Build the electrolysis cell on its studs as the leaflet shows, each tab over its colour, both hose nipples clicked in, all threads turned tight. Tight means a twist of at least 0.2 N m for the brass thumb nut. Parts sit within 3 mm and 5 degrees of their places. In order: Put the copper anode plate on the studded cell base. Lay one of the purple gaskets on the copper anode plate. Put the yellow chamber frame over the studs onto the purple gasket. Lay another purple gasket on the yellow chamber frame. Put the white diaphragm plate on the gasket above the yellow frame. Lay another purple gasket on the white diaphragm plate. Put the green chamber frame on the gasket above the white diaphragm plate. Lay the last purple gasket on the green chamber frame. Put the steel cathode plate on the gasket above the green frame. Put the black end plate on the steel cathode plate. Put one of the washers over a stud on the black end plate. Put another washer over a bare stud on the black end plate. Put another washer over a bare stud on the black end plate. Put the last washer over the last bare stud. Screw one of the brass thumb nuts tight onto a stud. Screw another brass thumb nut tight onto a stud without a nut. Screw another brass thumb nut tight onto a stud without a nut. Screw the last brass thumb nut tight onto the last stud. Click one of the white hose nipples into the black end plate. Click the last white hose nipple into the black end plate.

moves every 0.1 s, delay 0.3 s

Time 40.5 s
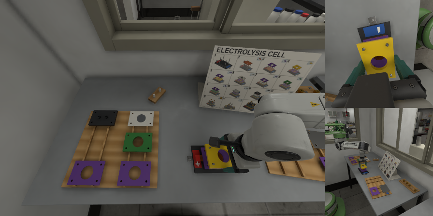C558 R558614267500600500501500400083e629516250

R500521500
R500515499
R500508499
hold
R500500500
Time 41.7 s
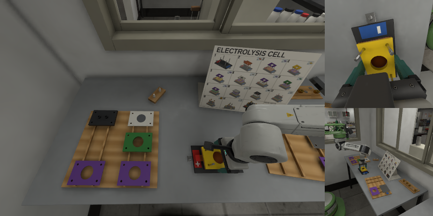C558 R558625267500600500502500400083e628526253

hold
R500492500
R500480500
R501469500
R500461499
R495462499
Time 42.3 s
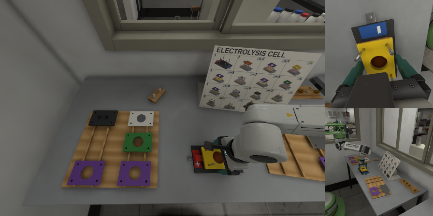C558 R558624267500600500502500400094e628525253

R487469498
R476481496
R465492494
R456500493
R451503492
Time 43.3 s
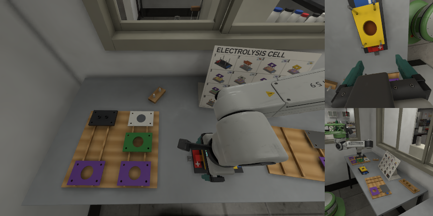C558 R532605262500600500502500400094e608518275

R448514491
R449514492
R449513492
R450513491
R452513492
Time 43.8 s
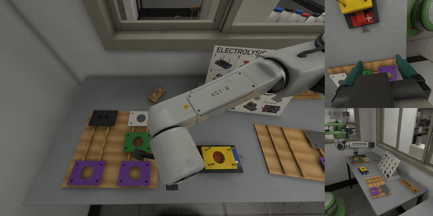C558 R504612258501600500501500400094e575531294

R459511493
R469508495500501501500
R481505497
R492502498
hold
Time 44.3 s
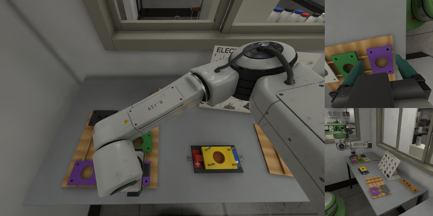C558 R478619253501600500501500400094e545540296

hold
hold
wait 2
R501499500
hold
hold
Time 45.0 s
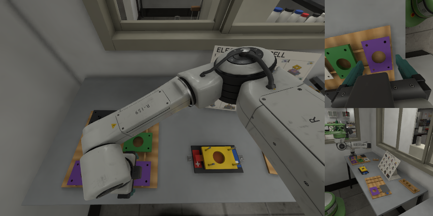C558 R473620252500600500500500400094e541542296

hold
R499510500
R499519501
R500519501
R500514500
R500507499
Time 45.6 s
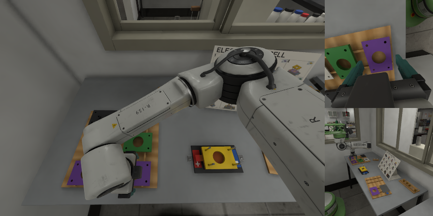C558 R473622252500600500500500400094e541543296

R500502500
hold
hold
R500500500500500500460
R500500500500500500460
R500499499500500500460
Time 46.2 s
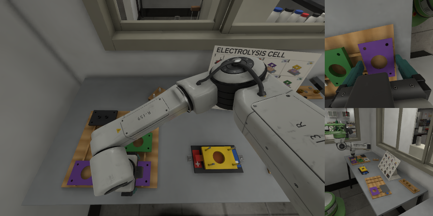C558 R473628252500600500500500400094e540546295

hold
R500500500500500500460
R501500500500500500460
R501499500500500500490
R500491500500500500490
R501481500500500500490
R510474502
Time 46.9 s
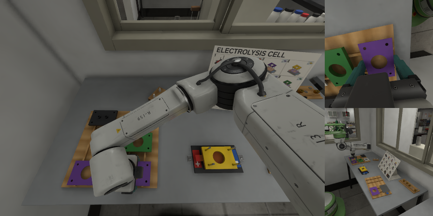C558 R473628252500600500500500400083e540546295

R521473503e525485504
R533477505
R541482506
R547484508
R549485508
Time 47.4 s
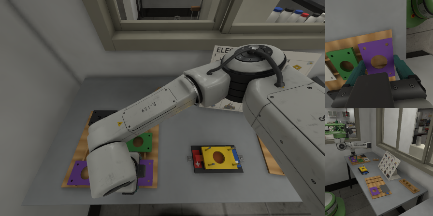C558 R478618253500600500500500400083e546540296

R549485507500499499500
R550485507
R551487508
R551491508
R551495508
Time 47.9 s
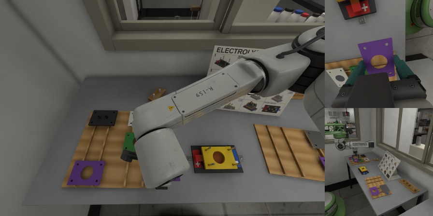C558 R503609257500600500501500400083e574530294

R551498508
R551501508
R551504508500499500500
R550504508
R547504508
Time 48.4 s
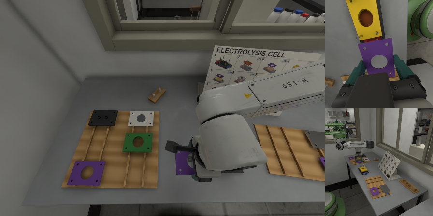C558 R530605262500600500501500400083e607520277

R537503506
R526502504
R513500502
hold
R500500500
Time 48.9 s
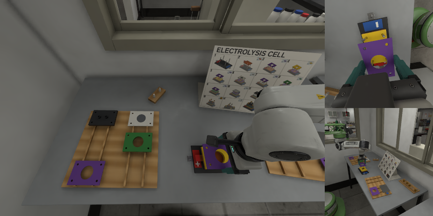C558 R555608266500600500502500400083e628512251

hold
hold
R499502500
R499505499
R500507499
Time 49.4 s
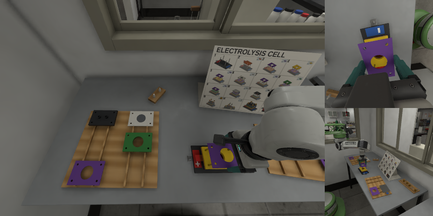C558 R559608267500600500502500400083e629511248

R500506500
R500506501
R500507500
R500506500
R500505500
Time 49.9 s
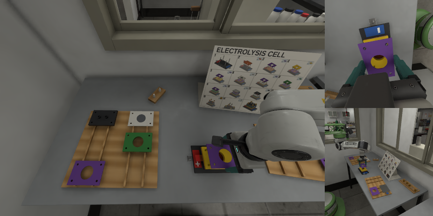C558 R558611267500600500502500400083e629513249

R500505500
R500504500
hold
hold
R500502500
R500499500
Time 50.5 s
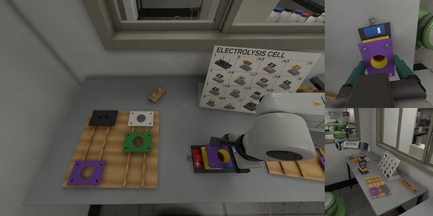C558 R558613267500600500502500400083e629516250

R500498500
hold
R500500500
R500502500
R499503500
R499504500
hold
R500501499
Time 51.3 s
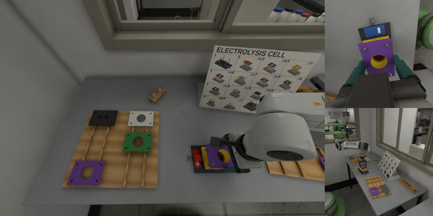C558 R558613267500600500502500400083e629516250

hold
hold
R500506500
R500513500
R500516500
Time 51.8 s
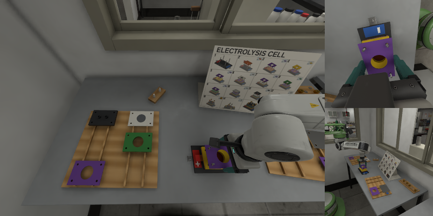C558 R558615267500600500502500400083e629517250

R500515500
R500512500
R500507500
hold
hold
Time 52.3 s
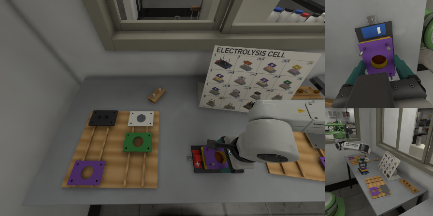C558 R558621267500600500502500400083e629522251

hold
R500501500500500500511
hold
hold
hold
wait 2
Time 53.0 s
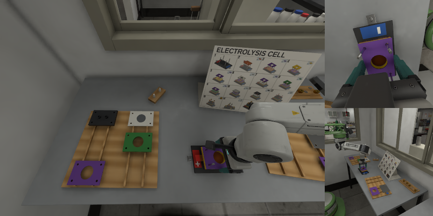C558 R558623267500600500502500400085e629524252

R500492500
R500479500
R500467500
R499461501
R492466504
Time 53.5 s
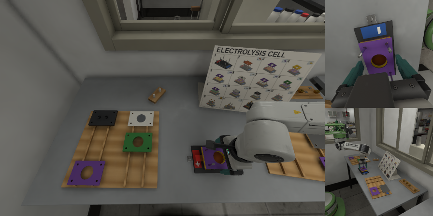C558 R558621267500600500502500400094e629523252

R481477510
R469489517
R460497522
R453502525
R451504526
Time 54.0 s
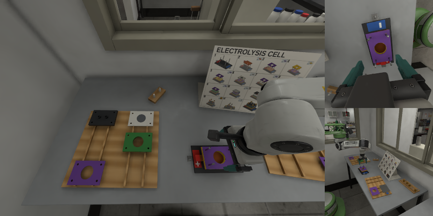C558 R553605270500600500502500400094e627510253

R450506526
R451508527
R451510527
R451511526
R452512526500501500500
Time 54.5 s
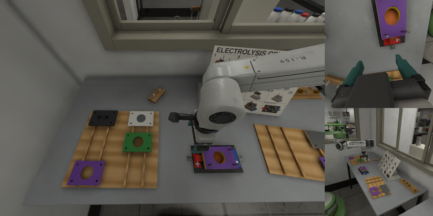C558 R527607283500600500502500400094e606517277

R452512526
R451512527
R451512527501500501500
R452512526
R454511526
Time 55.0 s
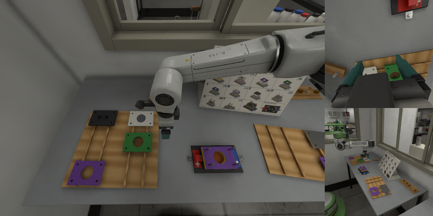C558 R501613297501600499501499400094e580526292

R460510522
R470508517
R482505511
R493501506
hold
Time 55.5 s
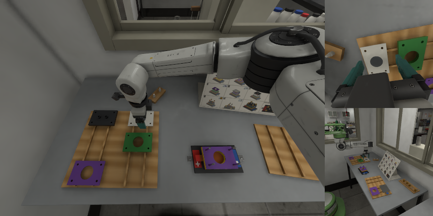C558 R477619310500600499501499400094e555534297

hold
hold
R500510500500501500500
R500519500
R500520500
R500514501
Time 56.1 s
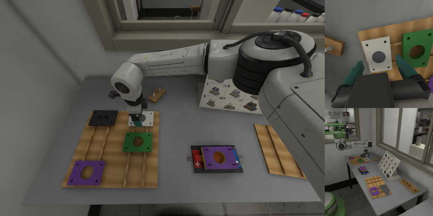C558 R473620312500600500501500400094e550535297

R500508500
hold
hold
R500499500500500500460
R500499500500500500460
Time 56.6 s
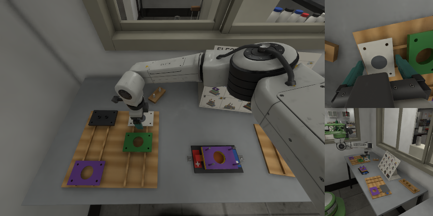C558 R473628312500600499500499400094e549540296

R500499500500500500460
hold
R500500500500500500460
R500500500500500500490
R500498500500500500490
R500491500500500500490
R501481499
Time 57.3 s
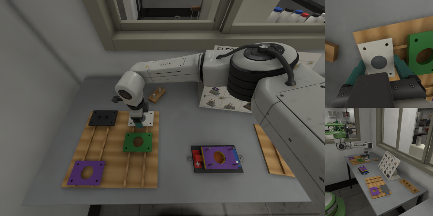C558 R473628312500600499500499400083e549540296

R509475495
R518474490
R528478484
R536484479
R542487477e544489493
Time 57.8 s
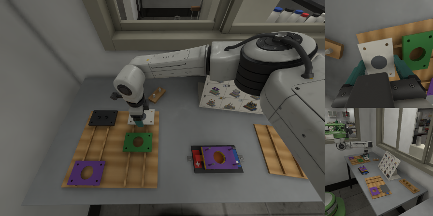C558 R476620311500600500500500400083e551536297

R544487476
R545487476
R545487475500499499500
R545488475
R545488476
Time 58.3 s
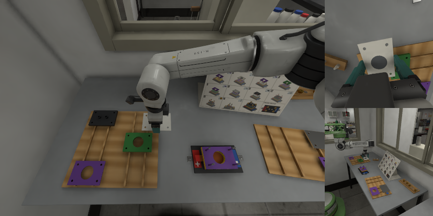C558 R497612300500600500500500400083e572528294

R545490475499500500500
R545493475
R546497475
R546499475
R545501475500499500500
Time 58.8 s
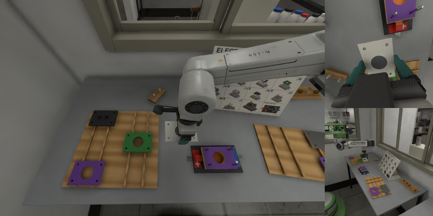C558 R521606287500600500501500400083e596520284

R545503475
R544504476
R541504477
R532503482
R522502488
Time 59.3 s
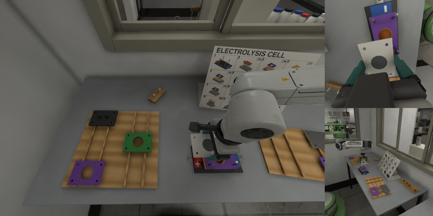C558 R546607274500600500502500400083e619515265

R511500494
hold
hold
R500500500
hold
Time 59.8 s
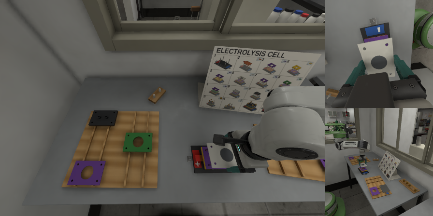C558 R558608267500600500502500400083e630512248

R500503500
R500506500499500499500
R500507500
R500506500
R500506500
R500506500
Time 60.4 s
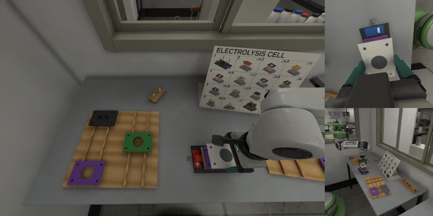C558 R558610267501600499502499400083e629513249

R500506500
R500506500
R500505500
R500503499
hold
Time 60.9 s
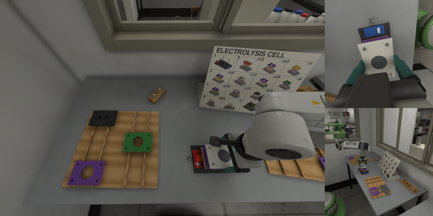C558 R558614267501600499502499400083e629516250

R500500500
hold
hold
R499506500
R499512500
R500514500
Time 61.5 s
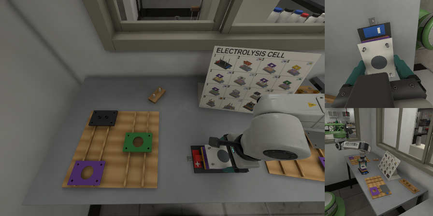C558 R558615267501600499502499400083e629517251

R500513500
R500511500
R500506500
R500502500
hold
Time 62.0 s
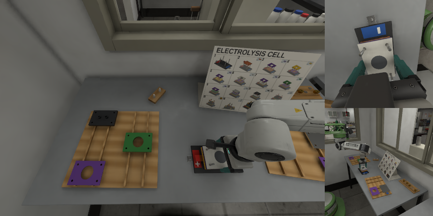C558 R558621267501600499502499400083e629522252

hold
R500501500500500500511
hold
hold
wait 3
R500492499
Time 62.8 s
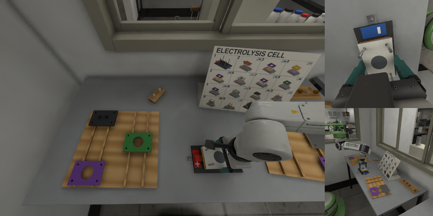C558 R558623267500600499502499400085e629523252

R500481499
R501471500
R501464500
R507467499
R518476498
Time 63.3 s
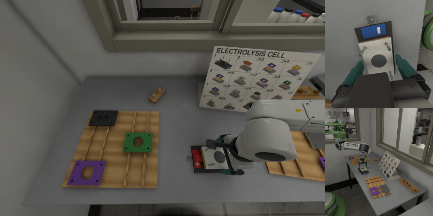C558 R558619267501600499502499400094e629521252

R530487498500501500500
R540495497e517489451
R547500495500502500500e516492446
R551503495
R552504495500502500500
